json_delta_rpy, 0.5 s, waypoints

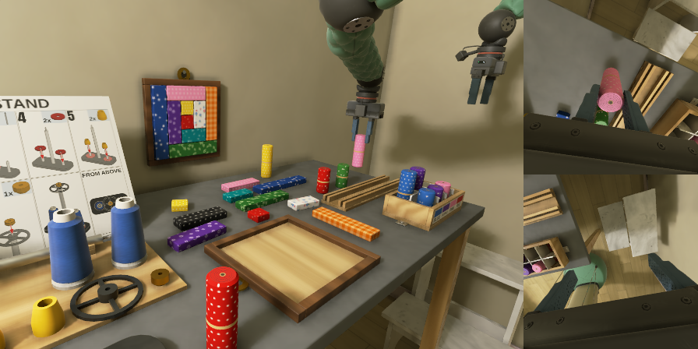R 546 -457 287, 0 0 -100, 0 -100 0, 110. L 801 -244 142, 0 0 -100, -98 -19 0, 35. Base. Camera 232 692 317, 72 -63 -29, -65 -76 5

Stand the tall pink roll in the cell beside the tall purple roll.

{"right": {"position": {"x": -0.5, "y": 0.9, "z": 0.7}, "rotation": {"roll": 0.0, "pitch": -0.1, "yaw": 0.0}}, "left": {"position": {"x": -108.7, "y": 35.6, "z": 43.5}, "rotation": {"roll": 0.1, "pitch": 0.4, "yaw": 0.0}, "grip": 0.23}}
